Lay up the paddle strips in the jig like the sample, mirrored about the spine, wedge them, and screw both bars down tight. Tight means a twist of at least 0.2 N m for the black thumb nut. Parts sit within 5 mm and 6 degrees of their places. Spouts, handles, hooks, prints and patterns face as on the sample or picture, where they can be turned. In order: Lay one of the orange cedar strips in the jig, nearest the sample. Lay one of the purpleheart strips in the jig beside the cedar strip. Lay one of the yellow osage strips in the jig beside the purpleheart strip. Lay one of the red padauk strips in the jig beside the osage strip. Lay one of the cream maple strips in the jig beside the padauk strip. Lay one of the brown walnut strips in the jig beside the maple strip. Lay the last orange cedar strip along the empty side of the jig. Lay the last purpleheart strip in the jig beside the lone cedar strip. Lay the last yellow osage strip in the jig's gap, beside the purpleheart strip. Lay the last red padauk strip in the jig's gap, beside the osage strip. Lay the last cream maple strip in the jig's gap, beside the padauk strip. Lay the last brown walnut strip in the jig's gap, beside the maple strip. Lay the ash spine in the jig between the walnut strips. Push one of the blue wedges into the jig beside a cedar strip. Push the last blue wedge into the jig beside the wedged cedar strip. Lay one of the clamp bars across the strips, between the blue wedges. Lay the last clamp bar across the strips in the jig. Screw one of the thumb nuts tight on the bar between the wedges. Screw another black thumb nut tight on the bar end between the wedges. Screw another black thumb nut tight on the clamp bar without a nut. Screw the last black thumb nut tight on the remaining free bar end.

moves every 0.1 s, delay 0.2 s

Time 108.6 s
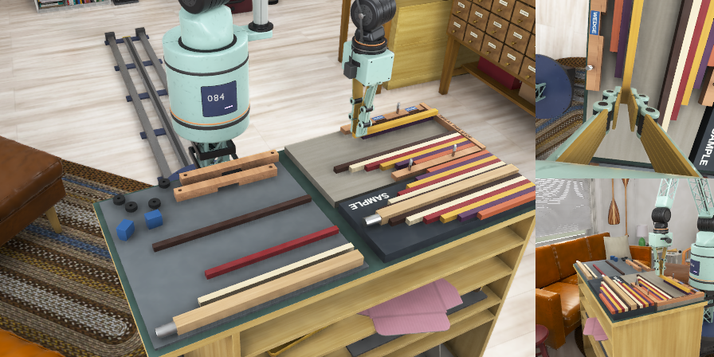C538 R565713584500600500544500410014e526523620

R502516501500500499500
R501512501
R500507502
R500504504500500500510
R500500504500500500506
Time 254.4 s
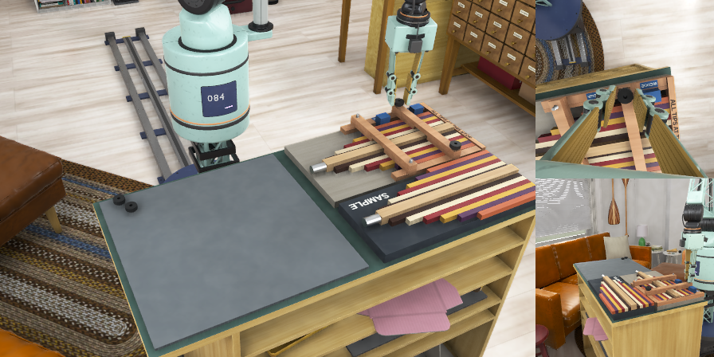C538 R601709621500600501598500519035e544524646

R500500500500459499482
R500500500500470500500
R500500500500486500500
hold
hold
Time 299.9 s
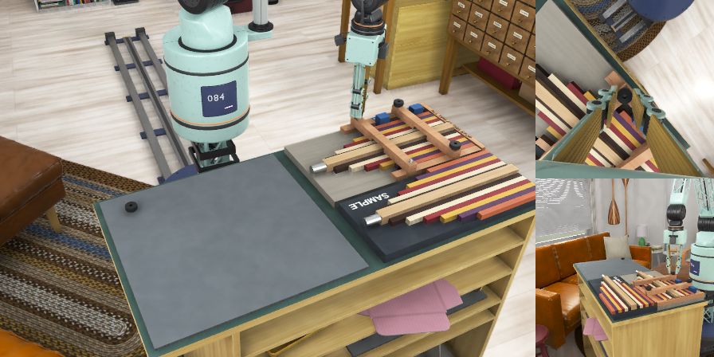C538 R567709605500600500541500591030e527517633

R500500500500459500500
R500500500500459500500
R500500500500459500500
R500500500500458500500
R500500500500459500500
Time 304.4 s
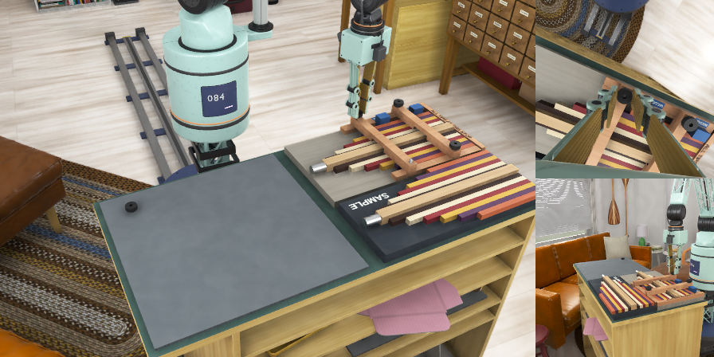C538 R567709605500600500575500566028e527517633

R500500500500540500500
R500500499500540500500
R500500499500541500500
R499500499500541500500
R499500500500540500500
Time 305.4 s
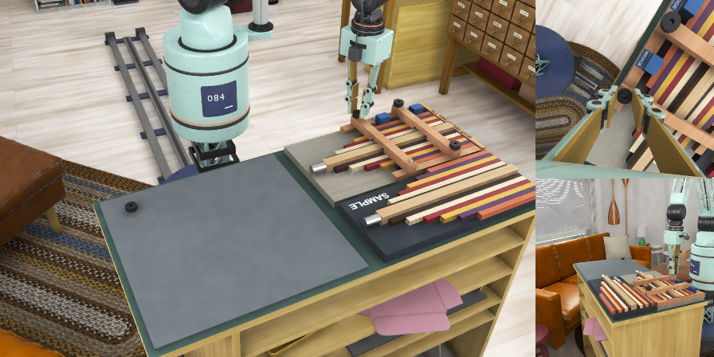C538 R567709605500600500571500430028e527517633

R498500500500513501500
R498500500500513501500
R498500500500513501500
R498500500500514501500
R498500500500515501500
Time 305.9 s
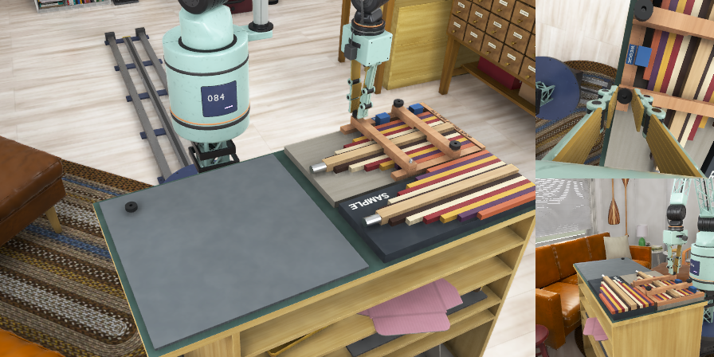C538 R567709605500600500548500412028e527517633

R498500500500523500500
R498500500500533500500
R498500500500539501500
R498500500500540501500
R498500501500540501500
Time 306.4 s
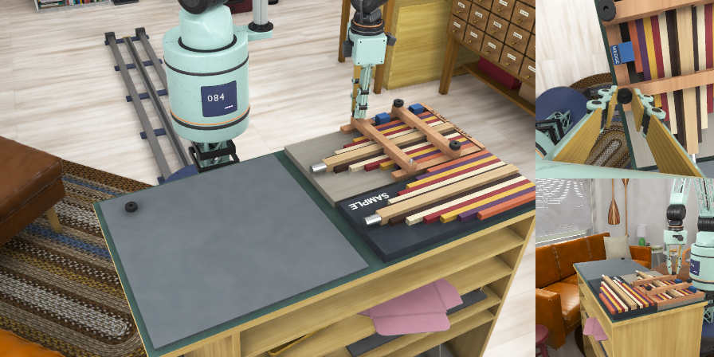C538 R567709604501600500504500400028e527517633

R498500501500532500500
R498500501501521500500
R498500501501515501500
R498500501501514501500
R498500501500513500500
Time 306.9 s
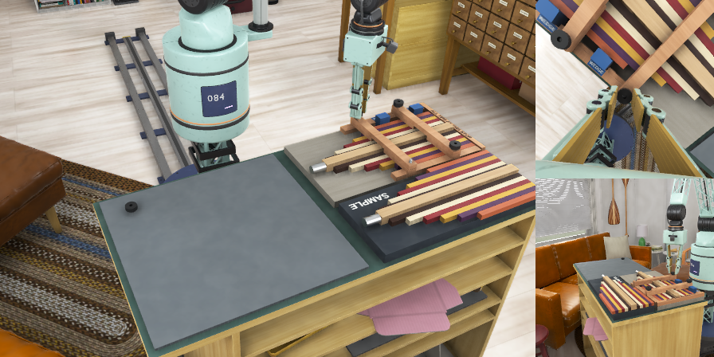C538 R567709604500600500449500414028e527517633

R498500501500513500500
R499500501501513501500
R499500501501515501500
R499500501500524500500
R499500501500534500500
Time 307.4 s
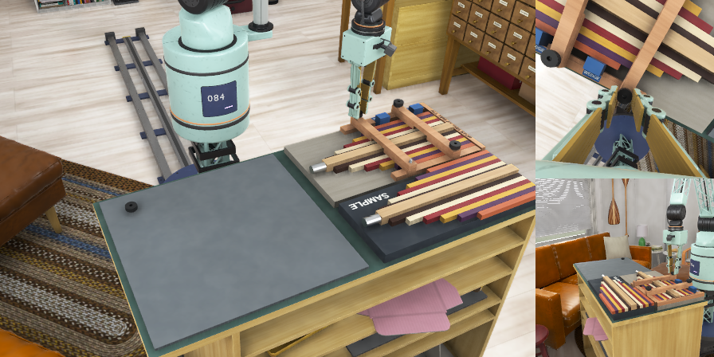C538 R567709604500600500429500430028e527517633

R499500501501539500500
R499500501501540500500
R499500502500540500500
R499500502500540500500
R499500502501540500500
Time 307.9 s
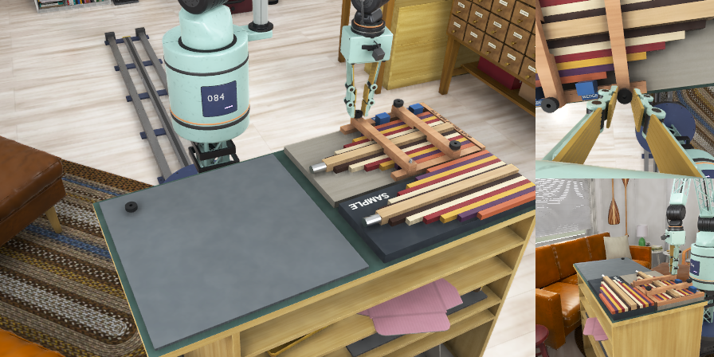C538 R567709604500600500401500488028e527517633

R500500501501540500500
R500500501501540500500
R500500501500540500500
R500500501500534500500
R500500501500523500500
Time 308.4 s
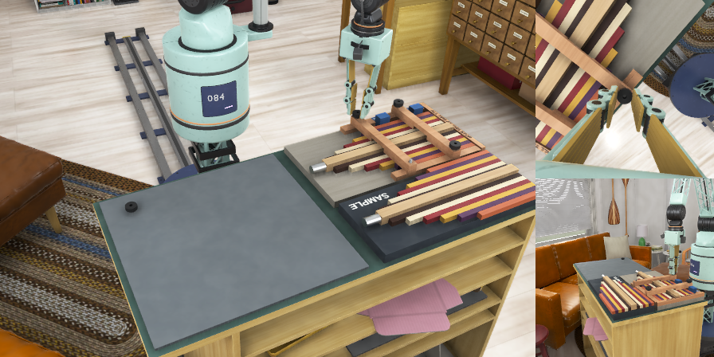C538 R567709604500600500420500559028e527517633

R500500501500515500500
R500500501500513500500
R500500501500513500500
R500500501500513500500
R500500501500513500500
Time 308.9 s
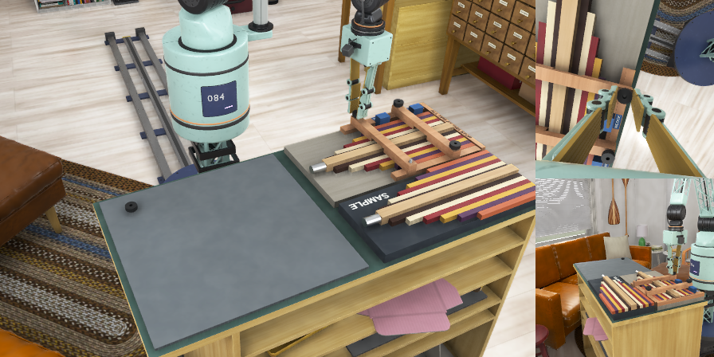C538 R567709604499600500448500586028e527517633

R500500501500514499500
R500500501500523499500
R500500501500534500500
R501500501500535501500
R501500501500526500500
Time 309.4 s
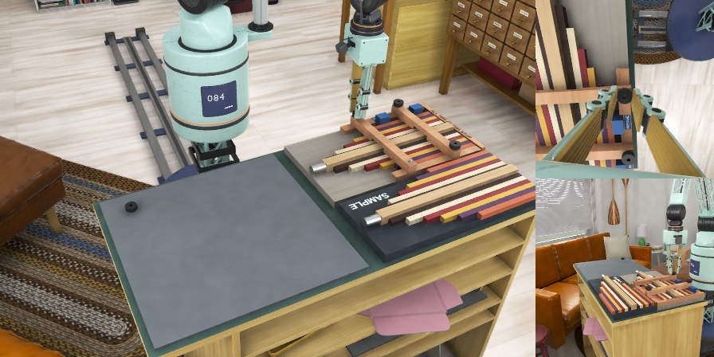C538 R567709604500600500481500598028e527517633

R501500501500517499500
R500500500500513499500
R500500500500513500500
R501500500500513500500
R501500500500513500500
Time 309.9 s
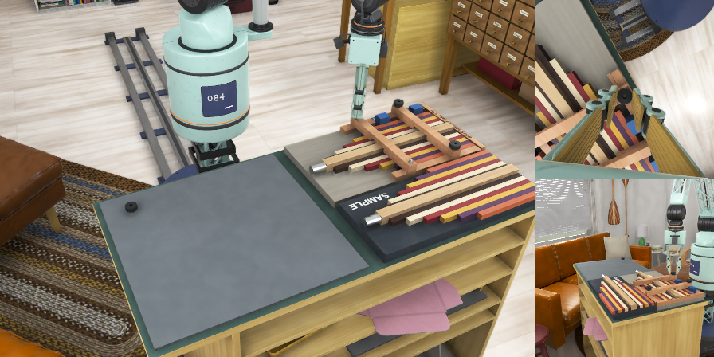C538 R567709605500600500522500598028e527517633

R501500500500514500510
R500500500500509500507
hold
R500500500500496500500
R500500500500490500500
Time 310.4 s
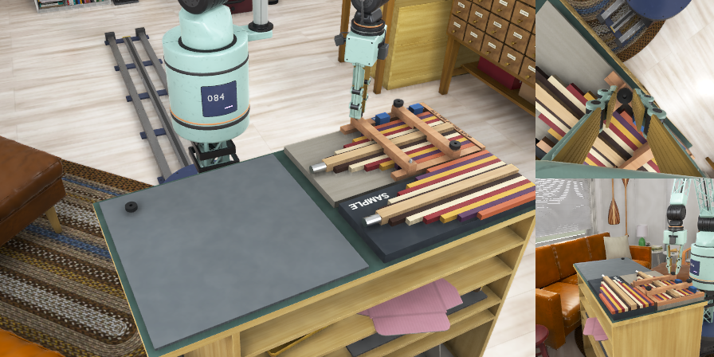C538 R567709605500600500542500591035e527517633

R500500500500487500500
R500500500500486500500
R500500500500486500500
R500500500500486500500
R500500500500487500500
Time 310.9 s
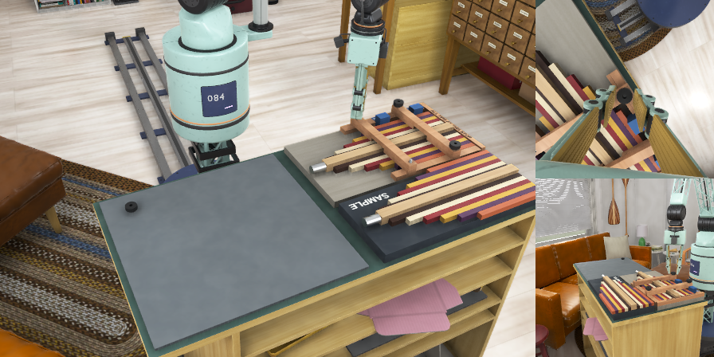C538 R567709605500600500523500597035e527517633

R500500500500486500500
R500500500500476500500
R500500500500466500500
R500500500501461500500
R500500500501460500500
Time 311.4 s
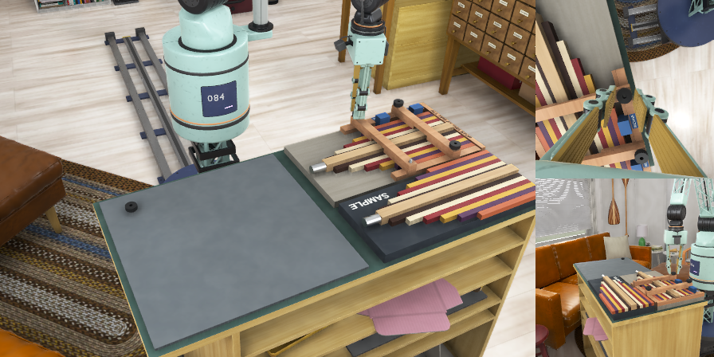C538 R567709605500600500487500599035e527517633

R500500500500459500500
R500500500500459500500
R500500500500459500500
R500500500500460500500
R500500500500460500500
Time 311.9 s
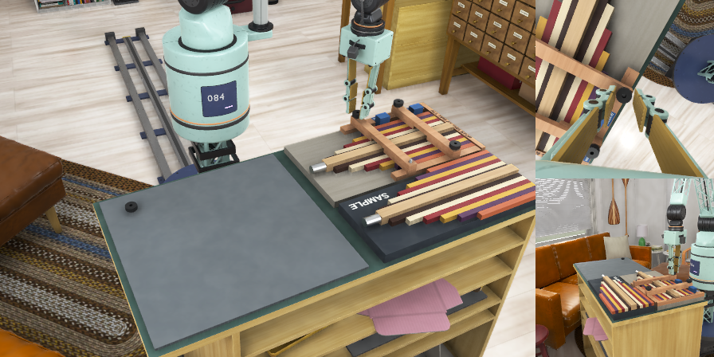C538 R567709605500600500422500563035e527517633

R500500500500460500500
R500500500500460500500
R500500500500460500500
R500500500500460500500
R500500500500460500500
